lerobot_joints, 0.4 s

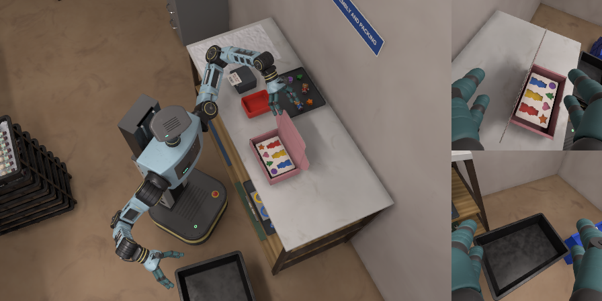R joints -29 24 79 141 88 -89 58, 317 -444 936, 84 13 -53, 27 -94 20, 112, tips 19 -66 131, 19 66 131, -19 66 131, -19 -66 131. L joints 57 115 -21 113 -51 68 -89, 409 380 1127, 70 -31 -64, -29 -95 14, 96, tips 19 56 131, 19 -57 131, -19 -57 131, -19 57 131. Torso joints 544. Base. Camera 668 -530 2519, -25 38 -89, 87 49 -3
{"right_j1.pos": -28.9, "right_j2.pos": 24.4, "right_j3.pos": 79.5, "right_j4.pos": 141.5, "right_j5.pos": 88.3, "right_j6.pos": -88.7, "right_j7.pos": 58.0, "right_grip.pos": 100, "right_thumb_x.pos": 18.6, "right_thumb_y.pos": -65.8, "right_thumb_z.pos": 131.2, "right_index_x.pos": 18.6, "right_index_y.pos": 65.7, "right_index_z.pos": 131.2, "right_middle_x.pos": -18.6, "right_middle_y.pos": 65.7, "right_middle_z.pos": 131.2, "right_ring_x.pos": -18.6, "right_ring_y.pos": -65.7, "right_ring_z.pos": 131.2, "left_j1.pos": 56.8, "left_j2.pos": 115.5, "left_j3.pos": -20.8, "left_j4.pos": 113.1, "left_j5.pos": -51.0, "left_j6.pos": 68.4, "left_j7.pos": -89.1, "left_grip.pos": 86, "left_thumb_x.pos": 18.6, "left_thumb_y.pos": 55.8, "left_thumb_z.pos": 131.4, "left_index_x.pos": 18.6, "left_index_y.pos": -56.7, "left_index_z.pos": 131.5, "left_middle_x.pos": -18.6, "left_middle_y.pos": -56.7, "left_middle_z.pos": 131.5, "left_ring_x.pos": -18.6, "left_ring_y.pos": 56.7, "left_ring_z.pos": 131.5, "t1.pos": 543.8, "forward.pos": 0.0, "left.pos": 0.0, "turn_left.pos": 0.0}

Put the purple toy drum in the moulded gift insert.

{"right_j1.pos": -28.9, "right_j2.pos": 24.4, "right_j3.pos": 79.5, "right_j4.pos": 141.5, "right_j5.pos": 88.3, "right_j6.pos": -88.6, "right_j7.pos": 58.0, "right_grip.pos": 100, "right_thumb_x.pos": 18.6, "right_thumb_y.pos": -65.8, "right_thumb_z.pos": 131.2, "right_index_x.pos": 18.6, "right_index_y.pos": 65.7, "right_index_z.pos": 131.2, "right_middle_x.pos": -18.6, "right_middle_y.pos": 65.7, "right_middle_z.pos": 131.2, "right_ring_x.pos": -18.6, "right_ring_y.pos": -65.7, "right_ring_z.pos": 131.2, "left_j1.pos": 61.7, "left_j2.pos": 124.0, "left_j3.pos": -29.6, "left_j4.pos": 107.1, "left_j5.pos": -52.8, "left_j6.pos": 70.7, "left_j7.pos": -89.3, "left_grip.pos": 59, "left_thumb_x.pos": 18.6, "left_thumb_y.pos": 39.1, "left_thumb_z.pos": 131.4, "left_index_x.pos": 18.6, "left_index_y.pos": -40.5, "left_index_z.pos": 131.5, "left_middle_x.pos": -18.6, "left_middle_y.pos": -40.5, "left_middle_z.pos": 131.5, "left_ring_x.pos": -18.6, "left_ring_y.pos": 40.5, "left_ring_z.pos": 131.5, "t1.pos": 543.8, "forward.pos": 0.0, "left.pos": -0.1, "turn_left.pos": 0.0}
